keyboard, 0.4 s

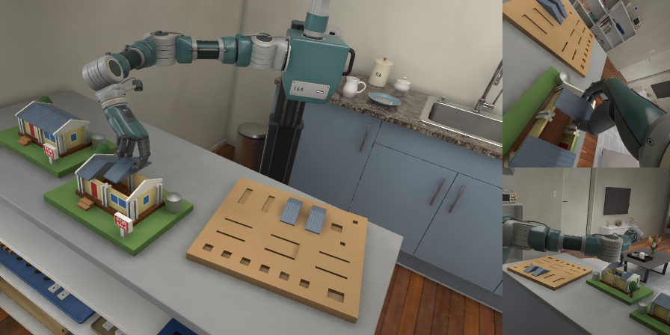R -235 517 787, -10 98 -17, 87 0 -50, 40, tips 16 19 124, 24 73 125, 6 73 125, -10 42 60, -22 40 54. Base. Camera 1538, 8 53 85, 99 -15 0

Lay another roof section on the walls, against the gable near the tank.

> a1 f13 x15
